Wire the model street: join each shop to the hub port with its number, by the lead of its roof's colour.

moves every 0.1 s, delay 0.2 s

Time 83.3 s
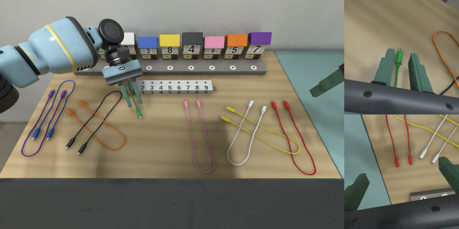C560 R596567304499600509400500492110e642538242 L470602314532564430409500459024e406553293 E500560

L501513499
L500507499
hold
hold
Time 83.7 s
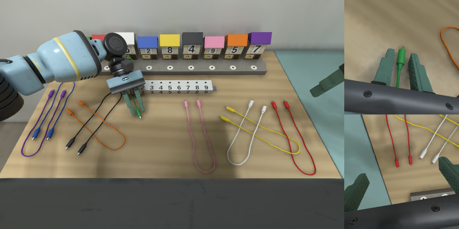C560 R596567304499600509400500492110e642538242 L470608314532564430409500458024e406556293 E500560

L500501500500500500476
hold
hold
hold
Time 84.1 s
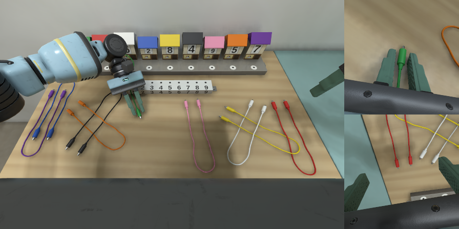C560 R596567304499600509400500492110e642538242 L470608314533564430409501458011e406556293 E500560

hold
hold
L499487500500500501500
L499472500501501502500
L501465504506502503500
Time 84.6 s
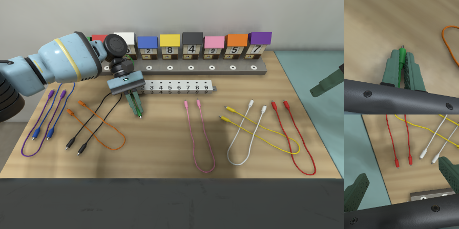C560 R596567304499600509400500492110e642538242 L470607314532564430409500458010e406555293 E500560

L502468507511503505500
L503478509514504506500e499474503
L503489510515505506500e502477503
L502495510515505506500
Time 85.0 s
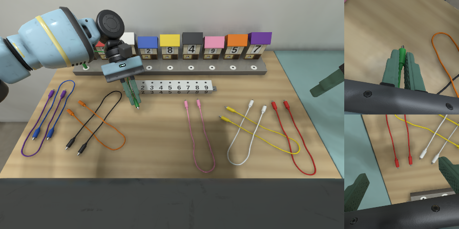C560 R596567304499600509400500492110e642538242 L471593316525576439408500462010e404545294 E500560

L503495510516505506500
L503495510516505506500
L503495511516505505500
L503495511516505505500
